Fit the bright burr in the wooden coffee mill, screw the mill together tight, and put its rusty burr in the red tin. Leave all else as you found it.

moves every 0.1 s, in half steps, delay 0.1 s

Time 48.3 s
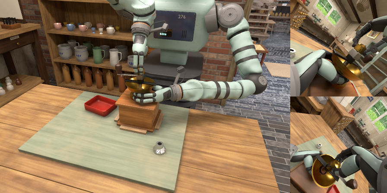C530 R498568411499600500498500400019t511523604i520555605m505555605e440491469 L497589410407502537537500593049t512490605i516431605m503426605e616593437

R500490500501430497500
R500492500499462498500
R500496500499488498500
Rt501510498i499494499
Rt501508499i499495499m500497499
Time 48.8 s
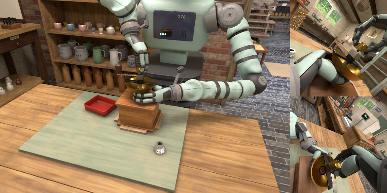C530 R498568410500600500540500408019t512523604i520555605m505554605e434494472 L497589410407502537537500593049t512490605i516431605m503426605e616593437

R501494502
R501482502t501508498
R500470500
R491476491501506502500
R481492476501514502500
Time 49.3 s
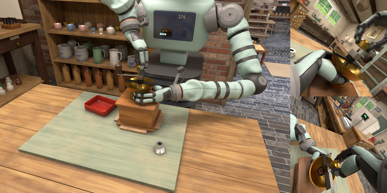C530 R498564410500600500539500408020t512523604i520555605m505554605e434492474 L497589410407502537537500593049t512490605i516431605m503426605e616593437

R469522457500520500500
R458550445500526500500t502511497i499494498m500496499
R453562439498528501500t502512497i499493498 Lt500490499
R450566438498530501500m500495498
R451566440497530499500t501512497
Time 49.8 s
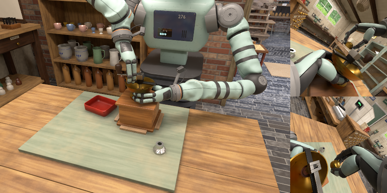C530 R487575395499600501518501402019t513523604i519555605m505554605e436501465 L497589410407502537537500593049t512490604i516431605m503426605e616593437

R453564439497530499500
R452566437498530501500
R452566437498530501500
R453566439498530501500
R453566439498528501500
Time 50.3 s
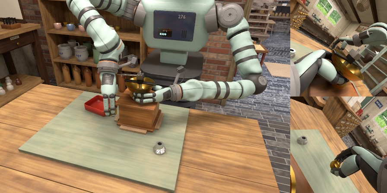C530 R474594378500600501490501401019t513523604i519555605m505554605e441516455 L497589410407502537537500593049t512490604i516431605m503426605e616593437

R458564445498526501500
R466562455498522501500
R480554474496514502500
R494544492
R498534501
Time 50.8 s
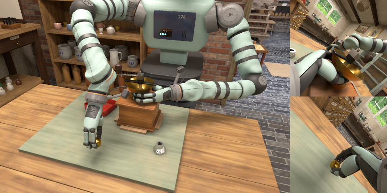C530 R465611366500600501471500404019t513523604i519555605m505554605e447531449 L497589410407502537537500593049t512490604i516431605m503426605e616593437

R500528504
R500514504
hold
hold
hold
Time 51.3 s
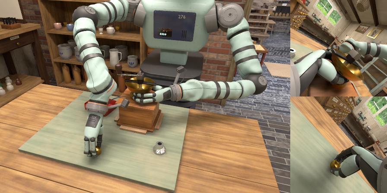C530 R465616366499600500471500404019t513523604i519555605m505554605e448534448 L497589410407502537537500593049t512490604i516431605m503426605e616593437

hold
R501496502500498500500t500506499i500496499m500498500
R501496502500496500500t500499500i500499500m500499500
R502496504500496500500i500501500m500501500
R500490504t500499500i500502500m500502500
R500468504t500499500i500503500m500503500
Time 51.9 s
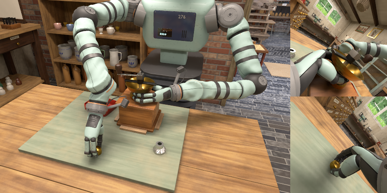C530 R465616365499600500474500404023t513521605i520557606m505555605e448534448 L497589410407502537537500593049t512490604i516431605m503426605e616593437

R504444507t500498500i500503500m500503500
R517428525t500493500i500507500m500508500
R533418546
R542418561500502500500
R552420570
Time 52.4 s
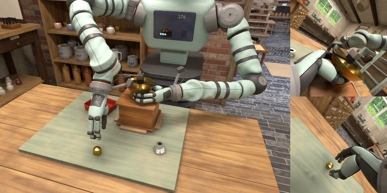C530 R471597374499600499473499404037t512515605i520564606m505564605e443517453 L497589410407502537537500593049t512490604i516431605m503426605e616593437

R554422576
R554424576
R554424576502502499500
R554422576
R554422576
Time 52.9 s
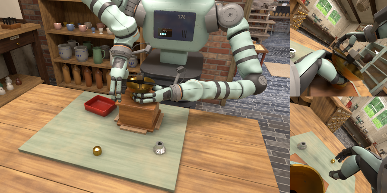C530 R486577394500600499472499404038t512514605i520564606m505564605e443498461 L497589410407502537537500593049t512490604i516431605m503426605e616593437

R554424576
R553436574503502501500
R549454565 Lt502490499
R529496539
R510534515
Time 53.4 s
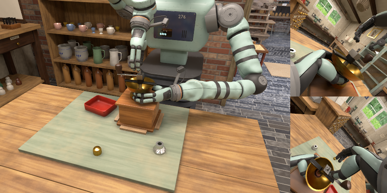C530 R498565410499600499471499404038t512514605i520564606m505564605e447487467 L497588410407502537537500593049t512490604i516431605m503426605e616593437

R502548504
R499542503
R500522504
R500504504
hold
